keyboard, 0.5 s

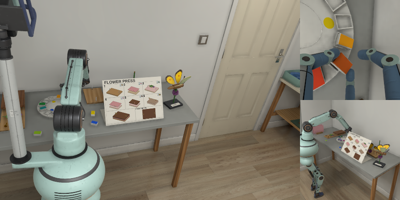R -496 1048 1628, -62 72 31, 6 -35 93, 42, tips 0 -31 146, 21 12 145, -27 16 147. Base. Camera 1113, 7 54 84, 99 -12 0

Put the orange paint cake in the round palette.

> a1 f16 s1 k1 e1 x15
